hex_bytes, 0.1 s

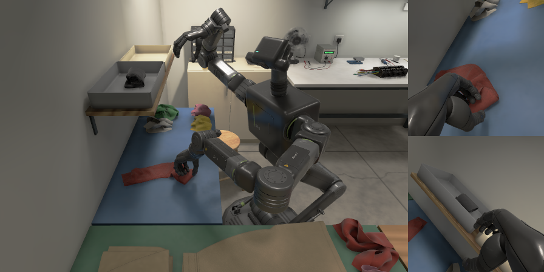R -80 317 1116, -36 92 -16, -85 -39 -36, 62, tips 15 8 124, 21 85 125, 4 85 125, -12 86 121, -27 88 110. L -58 697 793, 7 100 -5, 78 -9 -61, 21, tips 15 -29 124, 21 -65 125, 4 -65 125, -13 -65 122, -27 -68 109. Base. Camera 1538, 0 55 84, 100 0 0

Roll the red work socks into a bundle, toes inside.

80080080080080080059A8008008008008008008008008008008008008008008007FE7ED7F98507F481AAE78018138008027F18008007EA8008007E88008007ED801800800800
